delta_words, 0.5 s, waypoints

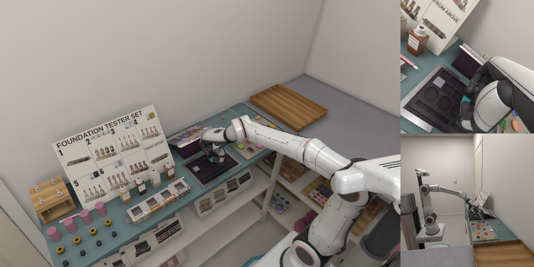R 55 885 846, 0 100 2, -65 -2 76, 11, tips 24 43 155, 25 90 157, 9 62 105, -14 58 93, -31 56 84. Base. Camera 930, 0 66 75, 100 0 0

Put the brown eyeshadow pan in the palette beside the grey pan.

R right 126 up 2 away 94 tipnear 1 ccw 10 close 1t500500500i500500500m500500500r500500500l501500500 B500500500
